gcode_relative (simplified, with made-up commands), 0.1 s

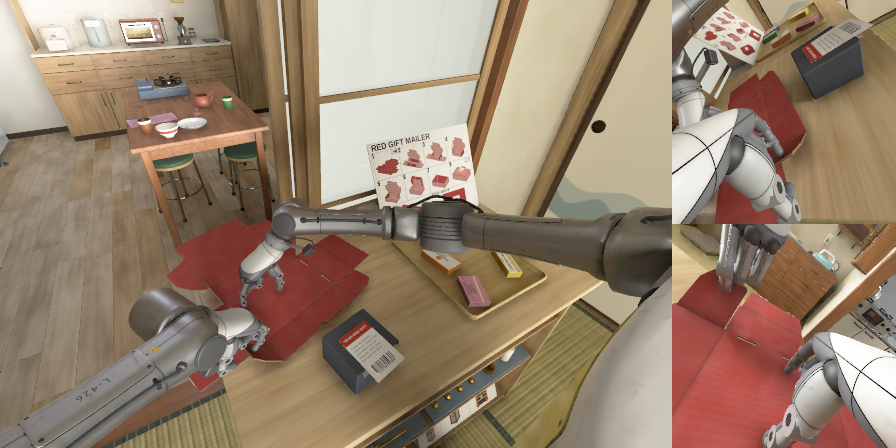R 690 94 18, 1 1 -100, 2 100 1, 55, tips 11 2 134, 16 98 136, 7 47 79, -11 43 70. L 526 197 53, -3 8 -100, -34 94 8, 24, tips 15 -23 122, 17 -79 124, 6 -47 81, -11 -44 72. Base. Camera 130 242 667, 66 -44 -60, -54 -84 1

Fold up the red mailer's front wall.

T1 G91 G1 X0.0 Y0.0 Z0.0 A0.0 B0.0 C0.0 S55.6
T2 G91 G1 X-3.1 Y5.2 Z-8.6 A0.0 B0.0 C0.0 S24.0
